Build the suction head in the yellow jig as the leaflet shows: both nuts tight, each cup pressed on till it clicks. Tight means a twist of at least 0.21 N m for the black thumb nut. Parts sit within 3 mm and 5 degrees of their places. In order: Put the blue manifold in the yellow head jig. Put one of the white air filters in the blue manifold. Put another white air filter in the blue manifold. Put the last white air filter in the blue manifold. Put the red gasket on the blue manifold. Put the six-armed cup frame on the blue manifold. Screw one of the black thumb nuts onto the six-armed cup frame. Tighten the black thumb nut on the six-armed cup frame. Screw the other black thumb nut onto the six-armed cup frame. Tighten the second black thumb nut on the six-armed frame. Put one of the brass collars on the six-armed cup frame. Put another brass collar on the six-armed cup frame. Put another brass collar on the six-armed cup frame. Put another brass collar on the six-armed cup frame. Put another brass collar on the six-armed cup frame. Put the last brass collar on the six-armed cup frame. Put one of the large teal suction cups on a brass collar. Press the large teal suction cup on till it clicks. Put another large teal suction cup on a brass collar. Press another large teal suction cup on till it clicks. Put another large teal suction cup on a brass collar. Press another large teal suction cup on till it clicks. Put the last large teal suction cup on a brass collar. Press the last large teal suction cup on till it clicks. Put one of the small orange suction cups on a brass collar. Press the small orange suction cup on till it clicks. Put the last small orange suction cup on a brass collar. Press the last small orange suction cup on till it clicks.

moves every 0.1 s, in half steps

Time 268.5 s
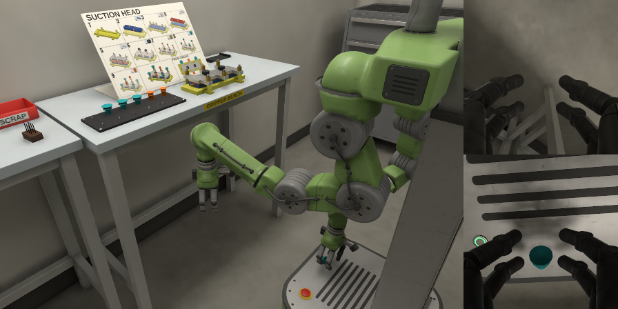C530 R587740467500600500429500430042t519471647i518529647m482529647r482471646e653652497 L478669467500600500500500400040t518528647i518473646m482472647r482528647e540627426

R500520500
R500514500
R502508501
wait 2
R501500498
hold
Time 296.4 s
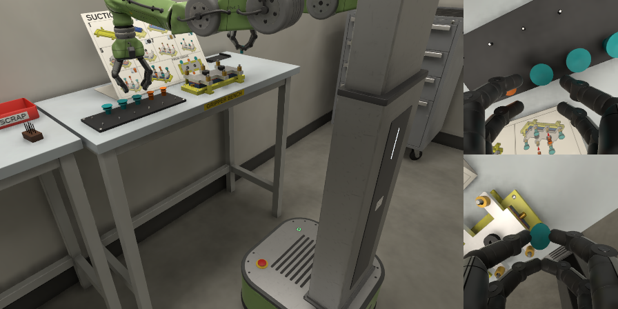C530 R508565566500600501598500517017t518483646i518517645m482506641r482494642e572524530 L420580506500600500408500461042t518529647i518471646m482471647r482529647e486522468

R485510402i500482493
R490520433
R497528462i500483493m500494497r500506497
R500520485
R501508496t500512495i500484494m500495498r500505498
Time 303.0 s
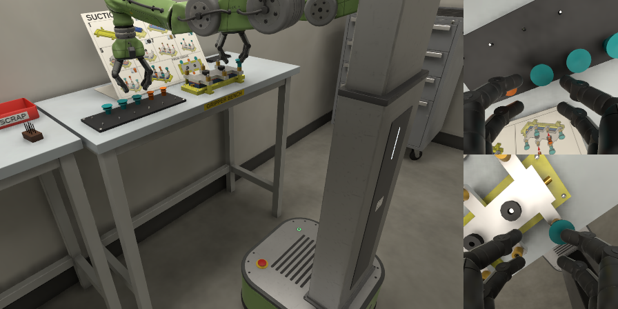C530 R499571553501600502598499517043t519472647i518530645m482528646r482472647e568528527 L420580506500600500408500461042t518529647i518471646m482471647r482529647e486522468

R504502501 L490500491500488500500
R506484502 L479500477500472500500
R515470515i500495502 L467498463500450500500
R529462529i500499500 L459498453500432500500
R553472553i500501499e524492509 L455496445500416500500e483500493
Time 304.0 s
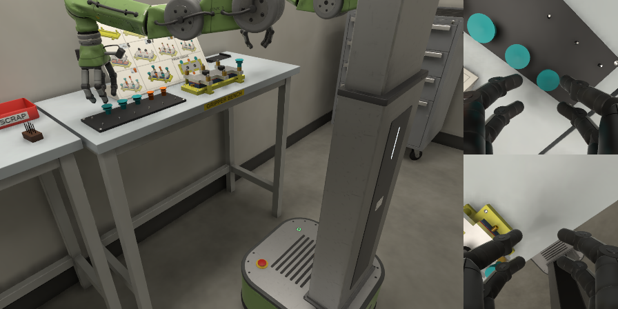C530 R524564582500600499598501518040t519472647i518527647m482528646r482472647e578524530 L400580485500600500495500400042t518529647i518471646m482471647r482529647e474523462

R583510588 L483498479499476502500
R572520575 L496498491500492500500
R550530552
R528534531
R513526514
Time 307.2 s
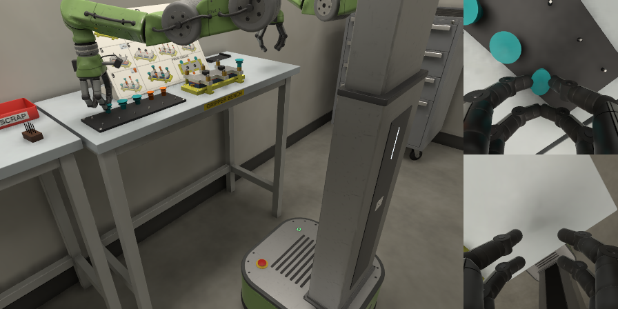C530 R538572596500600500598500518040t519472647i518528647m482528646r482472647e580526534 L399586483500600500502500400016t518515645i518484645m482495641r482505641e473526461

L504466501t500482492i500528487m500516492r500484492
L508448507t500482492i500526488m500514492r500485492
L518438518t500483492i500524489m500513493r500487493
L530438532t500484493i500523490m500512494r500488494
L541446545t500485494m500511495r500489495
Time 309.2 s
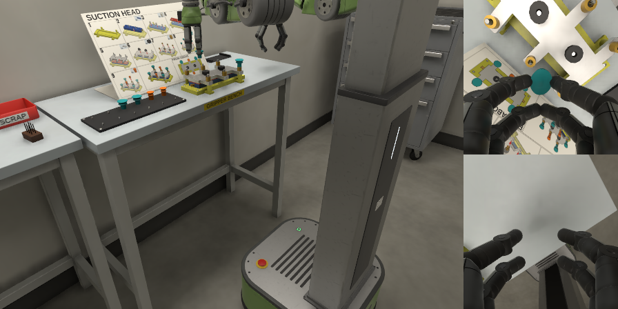C530 R538572597500600500598500518040t519472647i518528647m482528646r482472647e580526534 L466565562500600499502499400019t518517646i518483646m482494642r482506642e499520496

L580504590
L561512570
Re496524507 L538524542e508498521
L518524518
L505512504
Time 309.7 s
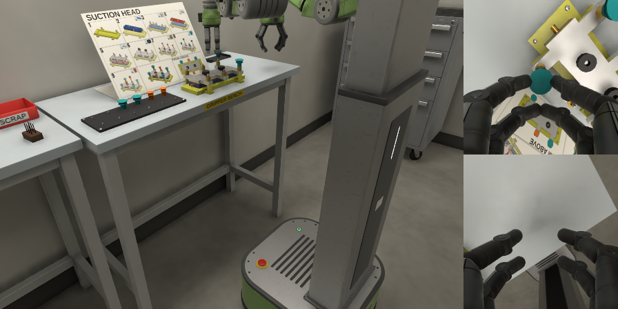C530 R538572597500600500598500518040t519472647i518528647m482528646r482472647e580529535 L480570578500600499502499400020t519518646i518482646m482494642r482506642e503518506

Lt500486494i501519492m500507496r500493496
L499500496502500501500t500485494i501521492m500508496r500492496
Lt500484494i501522491m500509496r500491496
Lt499483493i501525490m500511495r500489495
L499498498i501525489
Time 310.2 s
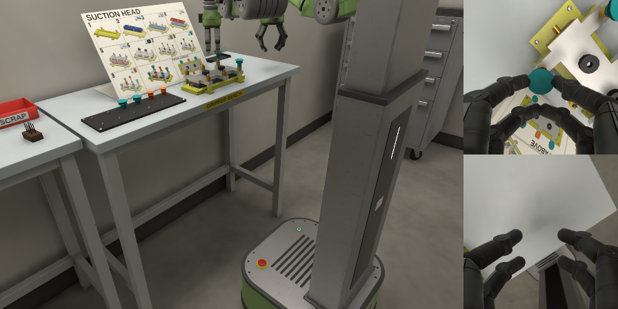C530 R538572597500600500598500518040t519472647i518528647m482528646r482472647e580529535 L480570579500600500502500400022t519519646i518480646m482495642r482506642e504519506

Li501525490
L495498494t500483493i501524490m500509495r500491495
hold
hold
Li501526489m500510495r500490495
Lt500482493i501528488m500511495r500489495
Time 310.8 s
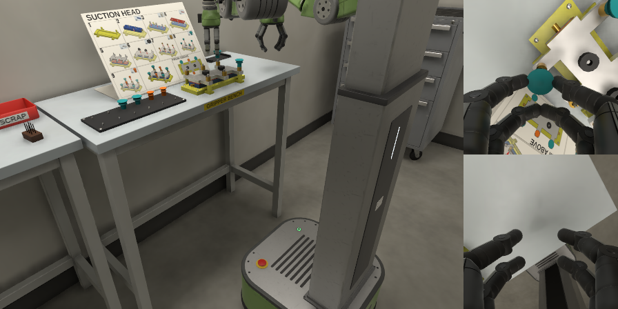C530 R538572597500600500598500518040t519472647i518528647m482528646r482472647e580529535 L479570578500600500502500400025t518519646i518479647m482495642r482506642e503519506

hold
L501500496
L501502496
L501506496i501527489
L501508496
L501508496t500482493i501526489m500509495r500491495
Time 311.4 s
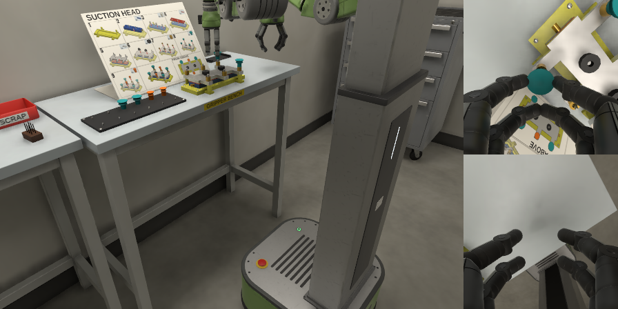C530 R538572597500600500598500518040t519472647i518528647m482528646r482472647e580529535 L479571578500600500502500400025t518520647i518479647m482495642r482506642e503519506

L501508496
L499508496
L499508496
hold
hold
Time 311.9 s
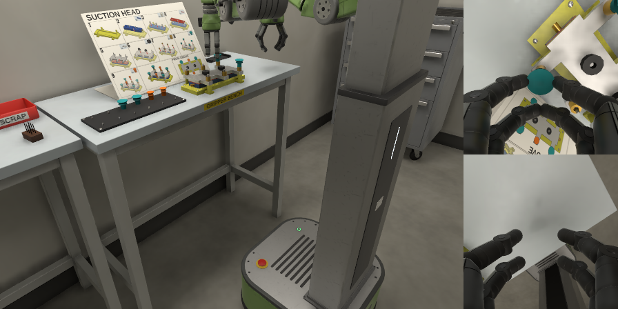C530 R538572597500600500598500518040t519472647i518528647m482528646r482472647e580529535 L479573578500600500502500400025t518520647i518479647m482495642r482506642e503520505

Lt500485494i500521492m500508496r500492496
L501500498t500494498i500509498m500503499r500497499
Lt500501500i500499500m500499500r500501500
Lt500501500m500499500r500501500
Lt500501500i500498500m500498500r500502500
Lt500502500i500498500m500498500r500502500
Lt500505500i500495500m500493501r500507501
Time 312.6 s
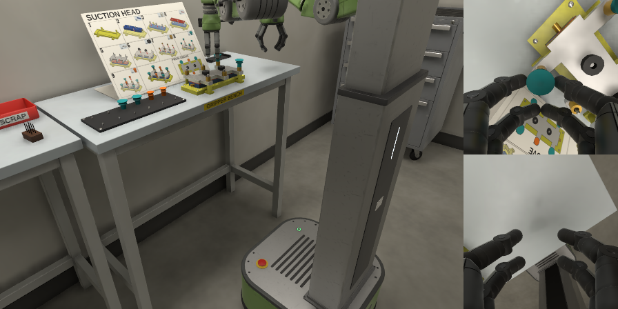C530 R538572597500600500598500518040t519472647i518528647m482528646r482472647e580529535 L479573578500600500502500400030t518522647i518476647m482492642r482508642e503520505

Lt500508500i500493500m500485503r500515503
Lt500505500i500496500m500484504r500515504
Lt500502500i500499500m500487503r500513503
Lm500492502
Lr500504501
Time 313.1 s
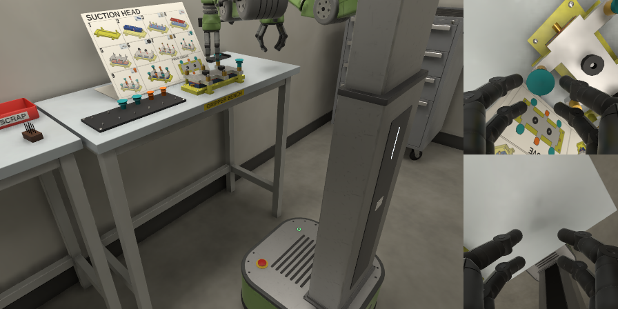C530 R538572597500600500598500518040t519472647i518528647m482528646r482472647e580529535 L479573578500600500502500400041t518529647i518471647m482475646r482525646e503520505

hold
L501492496m500498500
L501484496m500499500r500501500
L500478492
L499478487
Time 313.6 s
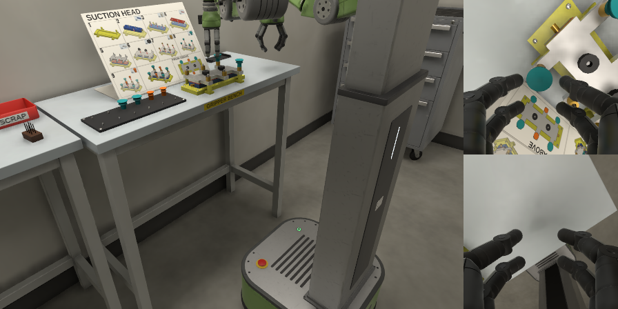C530 R538572597500600500598500518040t519472647i518528647m482528646r482472647e580529535 L479571578500600500502500400041t518529647i518472647m482472647r482528647e504520505

L500486477
L500492471
L500502471
L500506479
L499514487
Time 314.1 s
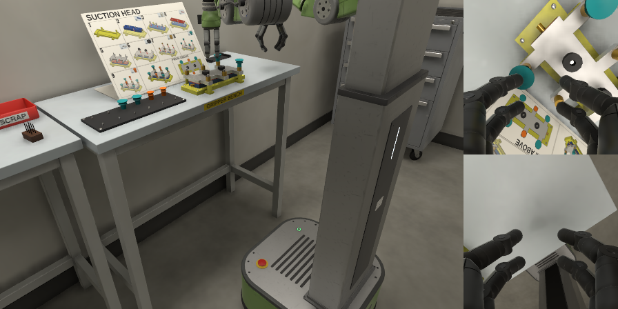C530 R538572597500600500598500518040t519472647i518528647m482528646r482472647e580529535 L479570572500600500502500400041t518529647i518472647m482472647r482528647e504522500

L500516494
L501520496
L499522496
L500522494
hold
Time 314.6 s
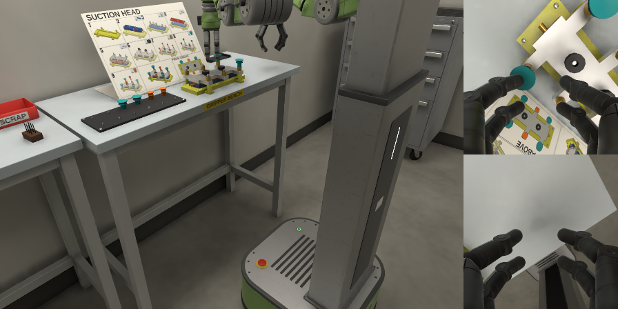C530 R538572597500600500598500518040t519472647i518528647m482528646r482472647e580529535 L479571573500600502502502400040t518529647i518473645m482472647r482528647e504523500

hold
Li500498503
L500516492i500497503m500499500r500501500
L500500492i500496503
L498482491i500496503
L485468479m500499500
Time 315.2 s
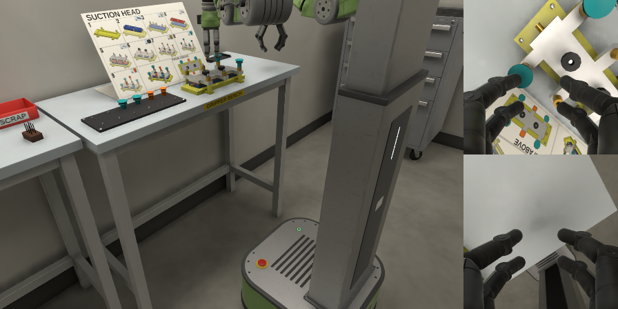C530 R538572597500600500598500518040t519472647i518528647m482528646r482472647e580529535 L479569572500600501502501400043t518529647i518469648m482472647r482529647e504522500

L469462464i500500499
L446474436i500502499
L427486414
L414496400
L409500399
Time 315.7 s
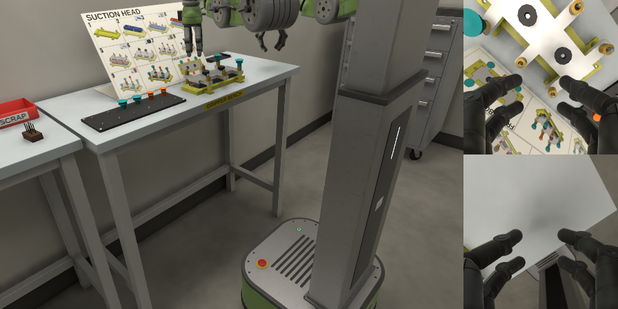C530 R538572597500600500598500518040t519472647i518528647m482528646r482472647e580529535 L462564553500600501502501400042t518528647i518471647m482471647r482529647e500522489

L407500398
L409500399
L411500397
L411500397
L409500397
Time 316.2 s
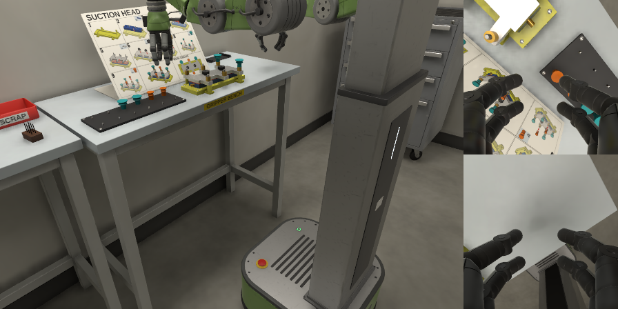C530 R538572597500600500598500518040t519472647i518528647m482528646r482472647e580529535 L438564527500600501502501400042t518528647i518471647m482471647r482529647e493523476

L409500399e466486467
L410506399
L412510402
L420522410
L430528419
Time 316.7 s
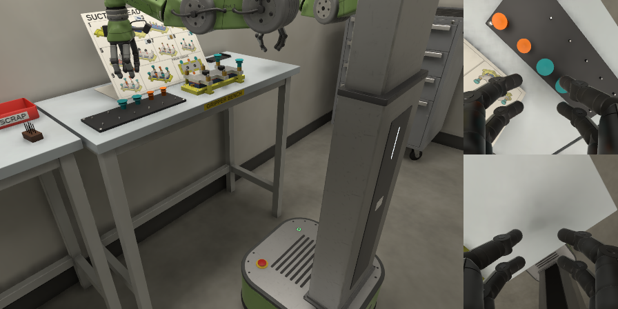C530 R538572597500600500598500518040t519472647i518528647m482528646r482472647e580528535 L416568502501600501502501400042t518528647i518471647m482471647r482529647e483521468

L444538434
L458544452
L475548470
L490544485
L497528495
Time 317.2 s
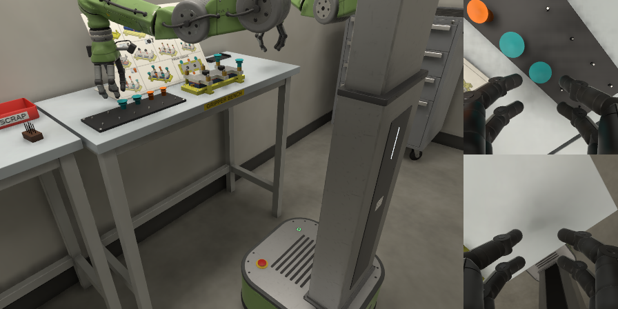C530 R538572596500600500598500518040t519472647i518528647m482528646r482472647e580528535 L407579492501600500502500400042t518528647i518471647m482471647r482529647e478526464

hold
hold
hold
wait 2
L504500499
L506500500
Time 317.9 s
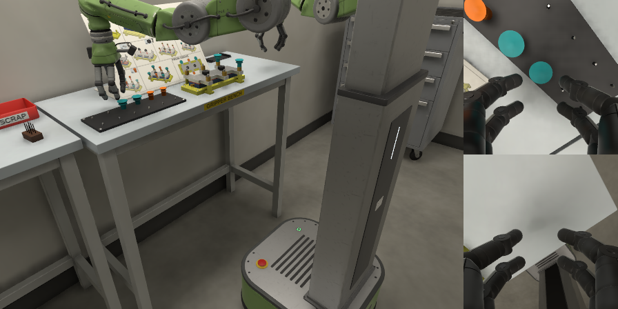C530 R538572596500600500598500518040t519472647i518528647m482528646r482472647e580528535 L407580493500600500502500400042t518528647i518471647m482471647r482529647e479526464

hold
hold
hold
L502508501
L502518501
L502522499
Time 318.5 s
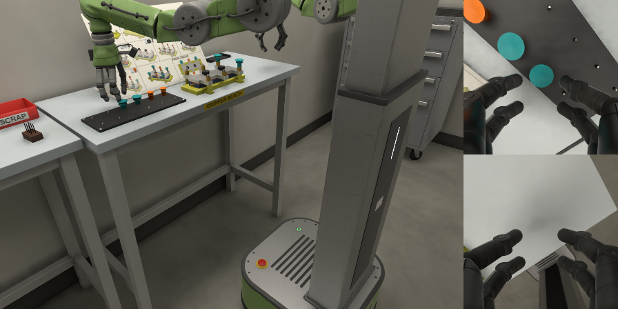C530 R538572596500600500598500518040t519472647i518528647m482528646r482472647e580528535 L408582493500600500502500400042t518528647i518471647m482471647r482529647e479527464

L501522498
L501518498
L501512498
L502506499
hold
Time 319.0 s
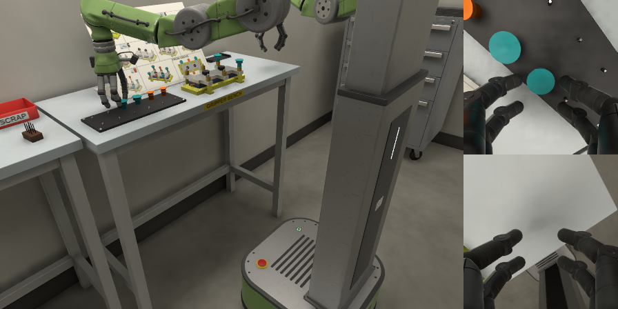C530 R538572597500600500598500518040t519472647i518528647m482528646r482472647e580528535 L408586493500600500502500400042t518528647i518471647m482471647r482529647e479529464

hold
Lt500496500i500504500m500503500r500497500
Lt500491500i500509500m500509500r500492500
Lt500488500i500513500m500512500r500488500
Lt500495498i500507498m500507498r500493498
Lt501485493i500523490m500521491r500478491
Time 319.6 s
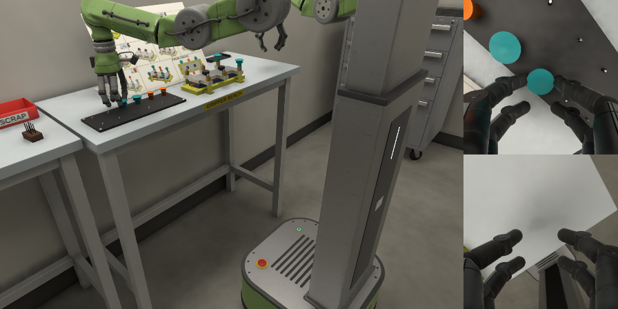C530 R538572597500600500598500518040t519472647i518528647m482528646r482472647e580528535 L408586493500600500502500400027t518521647i518478648m482481646r482519646e479529464

Lt501473486i500539478m500534481r500466481
Lt500467482i500544472m500538476r500463476
Li500543473m500527482r500473482
Lt499468483i500543474m500527483r500473483
L502494501t500470484i500541476m500526484r500474484
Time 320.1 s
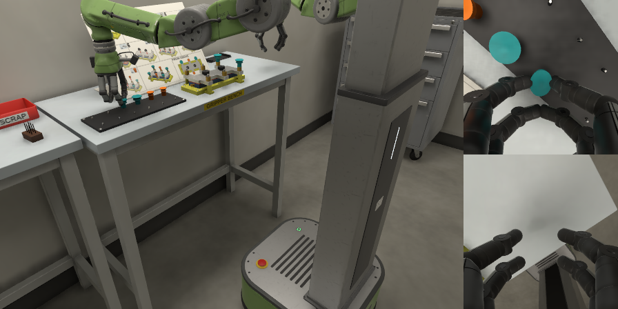C530 R538572597500600500598500518040t519472647i518528647m482528646r482472647e580528535 L408586493500600500502500400016t518515644i518484644m482495640r482505640e479529464

L502478501t500473486i500539478m500525485r500475485
L504458501t500475488i500536480m500523487r500477487
L515442504t500478489i500533482m500520488r500480488
L528434512t500479490i500531484m500518490r500482490
L544438521t500481491i500528486m500516491r500485491
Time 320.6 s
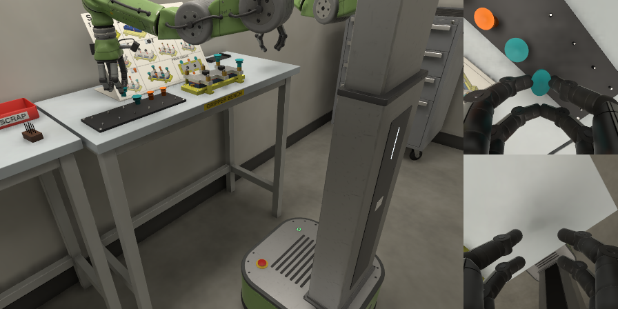C530 R538572596500600500598500518040t519472647i518528647m482528646r482472647e580528535 L410575494499600500502500400015t518515645i518484645m482495641r482505641e481526464

L558450531498500499500t500482493i500526488m500514493r500486493
L574462540t500483493i500525489m500513494r500487494
L588470548t500483493i500524489m500512494r500488494
Re499502502 L601480554t500484493i500522490m500510495r500490495e559492505
L610488559t500485494i501520492m500508496r500492496
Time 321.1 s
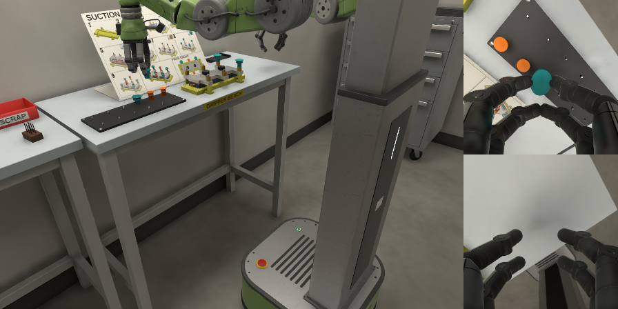C530 R538572596500600500598500518040t519472647i518528647m482528646r482472647e580528535 L429566505499600500502500400017t518516646i518484645m482494642r482505641e493524465

L615494562t500487494i501519492m500507496r500493496
L617498563t500487495i501518493m500506497r500494497
L615500562t500488495i501517493r500495497
L613502562i501517493m500506497
L605506555
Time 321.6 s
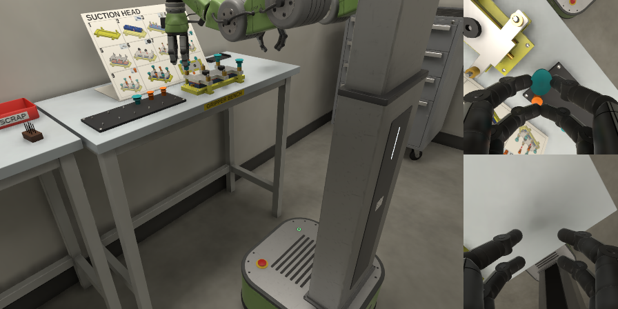C530 R538572597500600500598500518040t519472647i518528647m482528646r482472647e580528535 L459565522499600499502499400018t518517646i518483645m482494642r482506641e507526466

Re499502502 L592510548e526508505
L563520533e517510505
L535528516t500486494i501519493r500493497e510510501
L513520504e504508499
Li501520492m500507497e500502500
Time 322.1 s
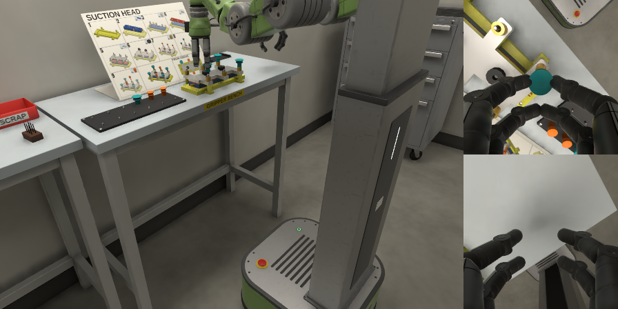C530 R538572597500600500598500518040t519472647i518528647m482528646r482472647e580529535 L473570530499600499502499400019t518517646i518482646m482494641r482506641e511529466

L501500498
hold
hold
L501498496502500499500t500484493i501523490m500508496r500492496
L499500496t500483493i501524490r500491496
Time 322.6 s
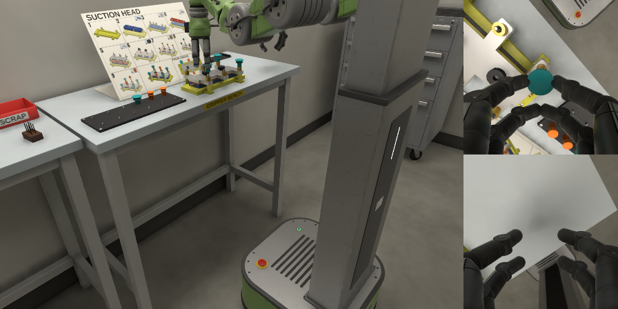C530 R538572597500600500598500518040t519472647i518528647m482528646r482472647e580529535 L473570529500600500502500400022t518518646i518480646m482494641r482506641e511529466

L499504496i501525489m500509495r500490495
L501508498t500481492i501527488m500510495r500489495
L501510498i501528488m500511495
L501510498i501528488
L501512498i501529488
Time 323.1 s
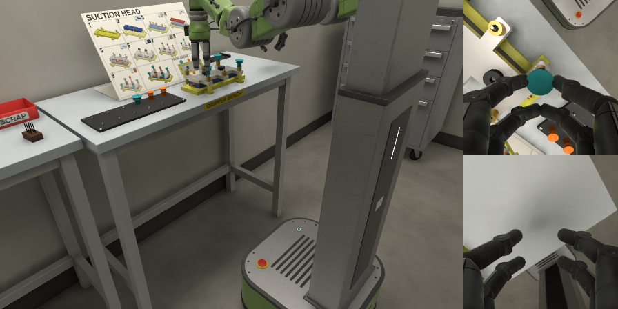C530 R538572597500600500598500518040t519472647i518528647m482528646r482472647e580529535 L473572529500600500502500400024t518519646i518479647m482494642r482506641e511530466

L501510498i501529488
L502506499t500481492i502528488
Li502528488m500510495r500490495
Lt500482492i502528488
L501500498i502527488m500509495
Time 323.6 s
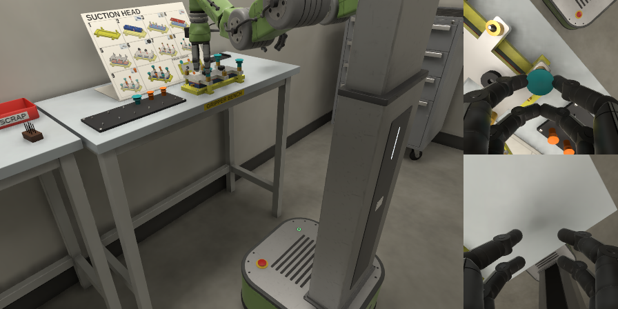C530 R538572597500600500598500518040t519472647i518528647m482528646r482472647e580529535 L473573529500600500502500400024t518519646i518479647m482494642r482506641e511531466

Li502527488
Li502528488m500510495
Lt500481492i502529488r500489495
Lt500480492i502529487m500511494r500489494
Li502529487
Li502529487
L501500498i502529487
Li502529488
Lt500490496i501515495m500506497r500494497
Lt500501500i500501500m500501500r500499500
Li500499500m500499500r500501500
Lt500501500i500499500m500499500r500501500
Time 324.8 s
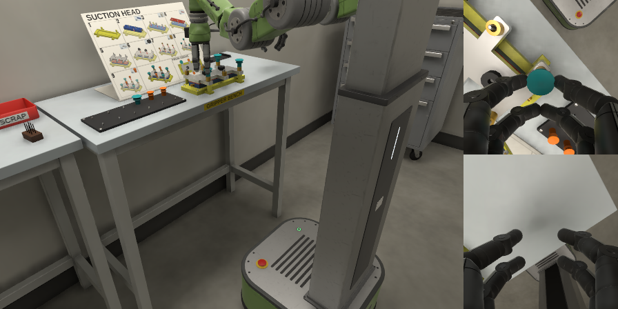C530 R538572597500600500598500518040t519472647i518528647m482528646r482472647e580529535 L473574529500600501502501400027t518521647i518478647m482493642r482507642e511531466

Lt500501500i500498500m500498500r500502500
Lt500502500i500498500m500498500r500502500
Lt500508500i500492500m500486503r500514503
Lt500507500i500494500m500484504r500516504
Lt500504500i500497500m500485504r500515504
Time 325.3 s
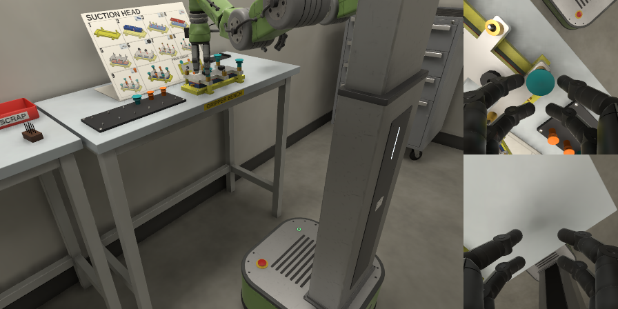C530 R538572597500600500598500518040t519472647i518528647m482528646r482472647e580529535 L473574529500600500502500400040t518528647i518472647m482483644r482517644e511531466

Lm500490502r500510502
hold
hold
L501494498m500498500r500502500
L501488498
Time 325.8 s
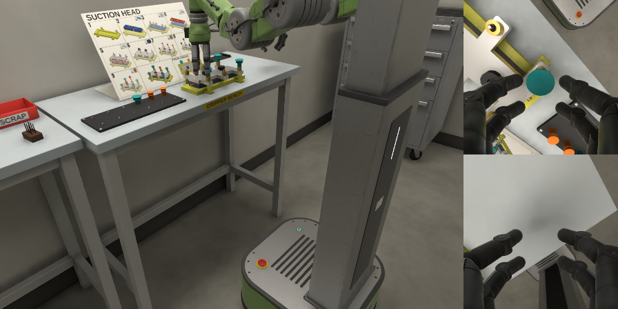C530 R538572597500600500598500518040t519472647i518528647m482528646r482472647e580529535 L473574529500600500502500400041t518528647i518471647m482473646r482527646e511531466

L502482494
L501478490
L501482484
L501490473
L502500471
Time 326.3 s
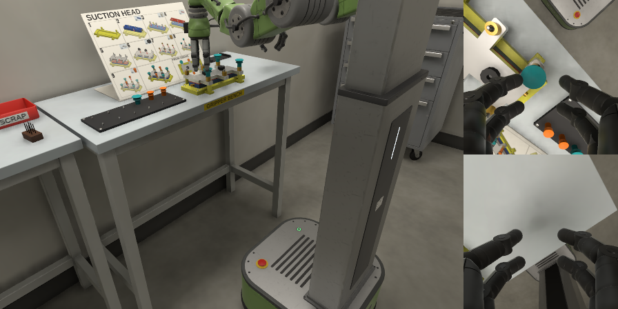C530 R538572597500600500598500518040t519472647i518528647m482528646r482472647e580529535 L473569526500600501502501400041t518528647i518471647m482472646r482528646e512529463

L501506475
L501512484
L500514492
L501520496i500501500
L501524496
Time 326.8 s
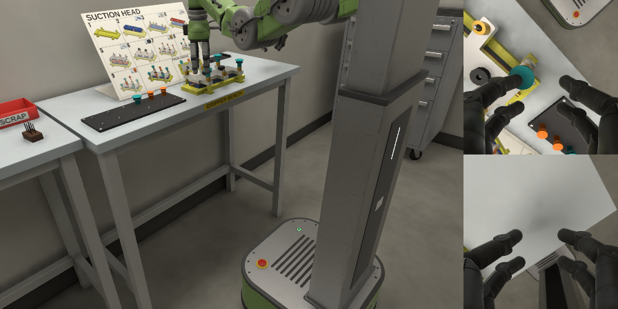C530 R538572597500600500598500518040t519472647i518528647m482528646r482472647e580529535 L473571523500600502502502400041t518528647i518472646m482472646r482528646e513531461

L502524494i500501501
hold
hold
L500498494t500501500i500499503m500499500r500501500
L498478493
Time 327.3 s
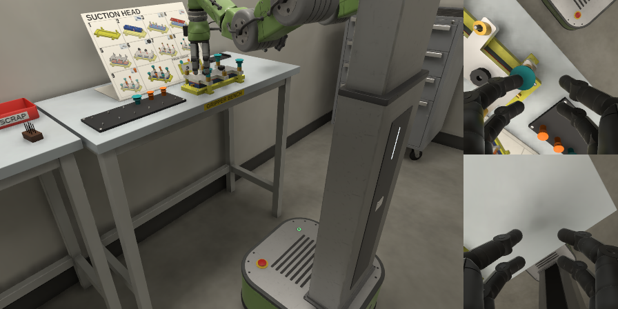C530 R538572597500600500598500518040t519472647i518528647m482528646r482472647e579529535 L473571523501600502502502400041t518528647i518471646m482472646r482528646e513531461

L481460488i500499502
L459452482i500500501
L427464471i500500499
L399480460
L380492455
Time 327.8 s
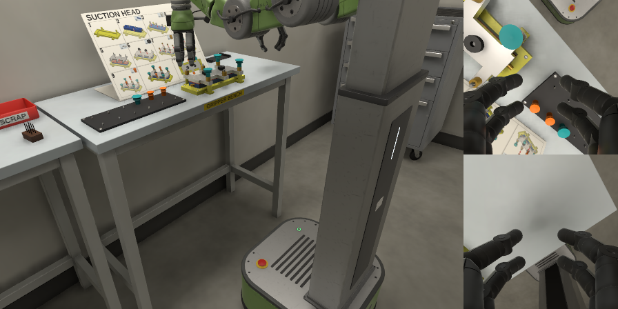C530 R538572597500600500598500518040t519472647i518528647m482528646r482472647e580529535 L458562518501600501502501400042t518529647i518471647m482471646r482529646e508524463

L372500453
L374506453
L382512455
L399522460e442500506
L420534466e451504503
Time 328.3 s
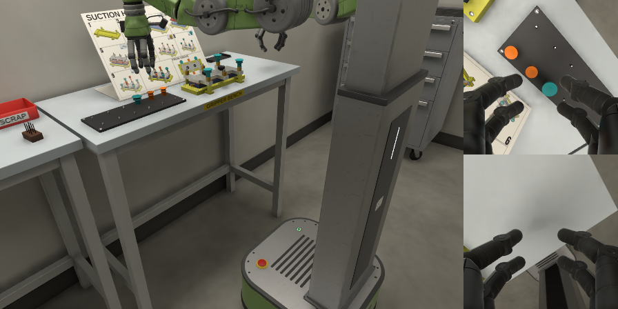C530 R538572597500600500598500518040t519472647i518528647m482528646r482472647e580529535 L427565506502600500502500400042t518529647i518471646m482471646r482529646e490521467

L439548474501498504500
L455556483
L474556490
L489548495
L496528499
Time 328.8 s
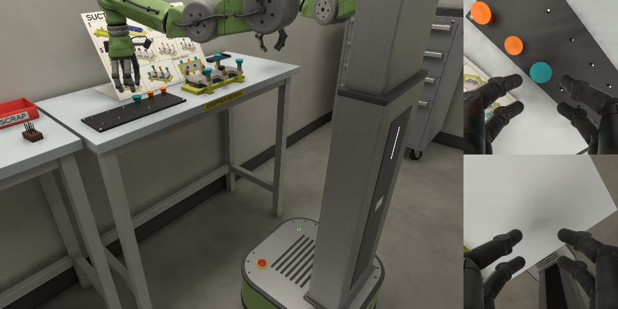C530 R538572597500600500598500518040t519472647i518528647m482528646r482472647e580529535 L416579502501600500503500400042t518529647i518471646m482471646r482529646e484527467

hold
hold
hold
hold
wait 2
L504498499
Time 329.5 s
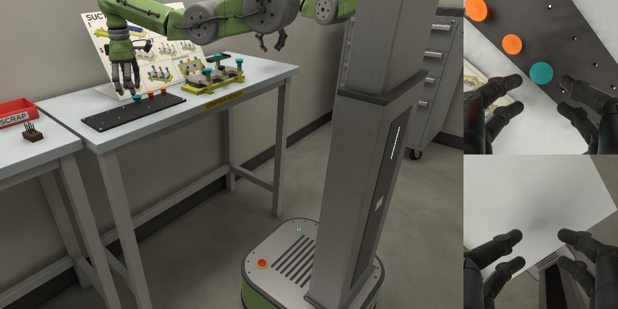C530 R538572597500600500598500518040t519472647i518528647m482528646r482472647e580529535 L416580502500600501503501400042t518529647i518471646m482471646r482529646e484527467

hold
hold
hold
L501508498
L501518498
L502524499
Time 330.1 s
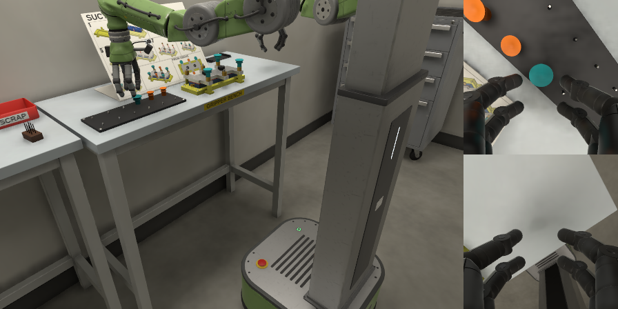C530 R538572597500600500598500518040t519472647i518528647m482528646r482472647e580529535 L416582502500600501503501400042t518529647i518471646m482471646r482529646e485528466

L502524499
L502520499
L501512498
L501506498500500500500
L502500501
